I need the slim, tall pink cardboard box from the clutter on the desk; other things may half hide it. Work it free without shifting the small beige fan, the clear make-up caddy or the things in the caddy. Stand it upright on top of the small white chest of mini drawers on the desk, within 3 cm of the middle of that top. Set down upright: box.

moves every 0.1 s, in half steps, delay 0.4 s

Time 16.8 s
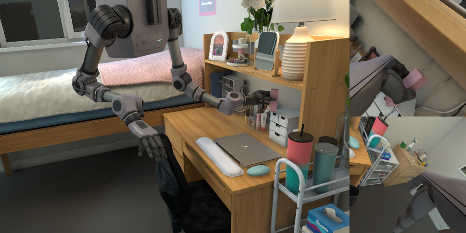C520 R469617470504598479579484441096t515488623i526605624m505606625r484606622l460602603e390562549 L626604586590512459458505409025t515477625i522437626m505437625r488438622l469439609e504582620

L530508500r500502499l499502499
L515506500l499501500
Ll498500500
Ll498500500
Lr500501500l498501500
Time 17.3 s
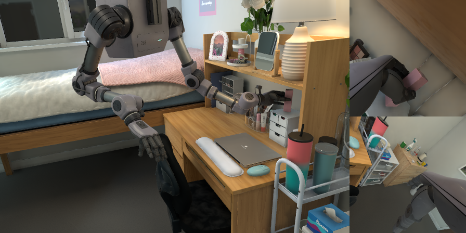C520 R469617470504598479579484441096t515488623i526605624m505606625r484606622l460602603e390562549 L643605586590512459458505409025t515477624i522437626m505437625r488438622l469439609e522578614

Lt501488498l498500500
L500502500l498501500
L500508500r500502499l498501500
L500510500l498501500
L500510500l498501500
L500508500l498501500
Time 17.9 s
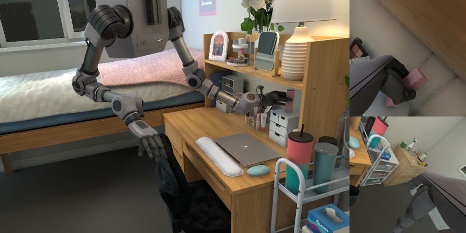C520 R469617470504598479579484441096t515488623i526605624m505606625r484606622l460602603e390562549 L645606586590512459458505409025t515477624i522437626m505437625r488437622l469438609e524578613

L500500500
hold
hold
hold
hold
